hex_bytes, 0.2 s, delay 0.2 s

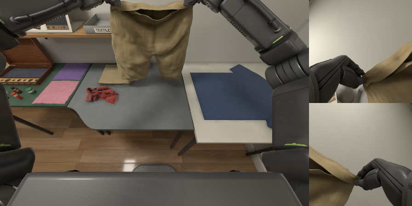R 165 103 600, 0 69 72, 0 -72 69, 0, tips 13 34 105, 18 48 106, 4 46 108, -10 38 102, -23 40 92. L -179 104 600, 0 70 72, 0 72 -70, 0, tips 12 -32 105, 19 -44 106, 3 -43 107, -11 -38 102, -23 -40 92. Base. Head 0 54. Camera 635, 0 81 58, 100 0 0

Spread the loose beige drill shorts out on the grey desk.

8017FE805800800800FFF800800800800800800800800800800800800800800800802802805800800800FFF800800800800800800800800800800800800800800800800800800800800
